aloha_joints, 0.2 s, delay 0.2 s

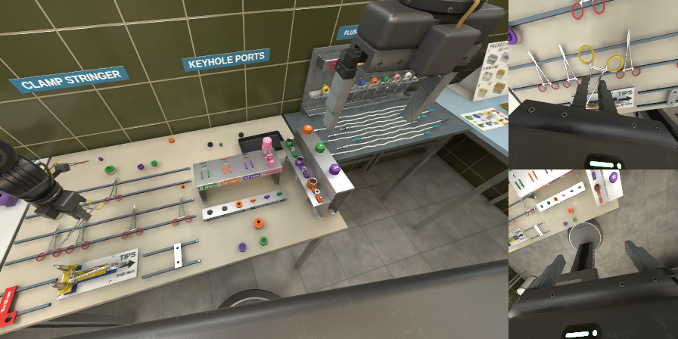R joints 145 34 -89 129 -85 55 -172, 327 -205 523, 0 0 -100, 0 -100 0, 110. L joints 89 64 -107 99 -73 -3 -71, 460 477 125, 0 0 -100, -28 -96 0, 19. Torso joints 825. Base. Camera 125 -10 694, 61 -9 -79, -14 -99 0
[1.559, 1.111, -1.860, 1.732, -1.276, -0.053, -1.243, 0.17, 2.532, 0.600, -1.552, 2.244, -1.476, 0.967, -3.009, 1.00, 0.825, 0.000, 0.000, 0.000]

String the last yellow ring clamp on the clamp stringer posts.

[1.512, 1.192, -1.810, 1.862, -1.296, -0.105, -0.689, 0.14, 2.532, 0.601, -1.553, 2.244, -1.476, 0.966, -3.011, 1.00, 0.826, 0.000, 0.000, 0.000]
